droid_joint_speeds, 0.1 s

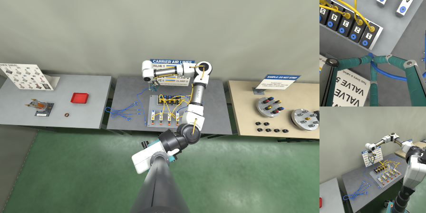R joints 104 48 -109 114 97 -87 6, 516 -235 229, -8 -11 -99, 54 83 -14, 2, tips 0 -8 200, 5 5 200, -5 5 199. Torso joints 499. Base. Head -28 69. Camera 27 -33 1138, 32 -16 -93, -46 -89 0

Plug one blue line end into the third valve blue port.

[0.16, 0.84, -0.15, 0.32, -0.08, 0.28, -0.43, 0.88, 0.000, 0.000, 0.000, 0.000, 0.000, 0.000, 0.000, 0.000, 0.000, 0.006, 0.000, 0.000, 0.00, 0.00, 0.00]
